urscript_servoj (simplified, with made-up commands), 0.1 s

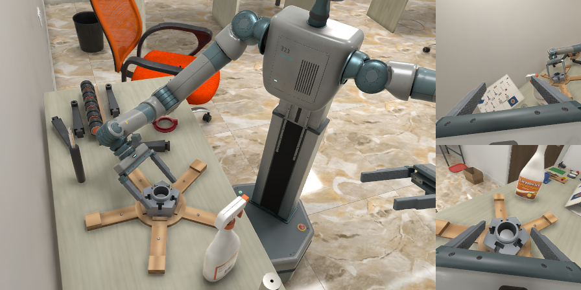R joints 37 28 -18 78 -93 95 -72, 644 -184 83, -4 79 -61, 100 6 1, 128. L joints 28 103 -34 115 18 30 -128, 563 406 465, 68 -73 -7, -69 -60 -41, 128. Torso joints 830. Base. Camera 1264 358 1092, -64 -35 -68, -56 82 9
right: servoj([0.6424, 0.4873, -0.3154, 1.3665, -1.6285, 1.6558, -1.2651])
right: rq_move(0)
left: servoj([0.4870, 1.8018, -0.5974, 2.0041, 0.3092, 0.5289, -2.2301])
left: rq_move(0)
set_torso([0.830])
set_base([0.000, 0.000, 0.0000])

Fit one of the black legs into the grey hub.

right: servoj([0.6685, 0.5857, -0.3738, 1.4132, -1.4751, 1.7759, -1.3413])
left: servoj([0.4884, 1.8037, -0.5973, 2.0064, 0.3101, 0.5276, -2.2296])
set_base([0.000, 0.000, 0.0001])
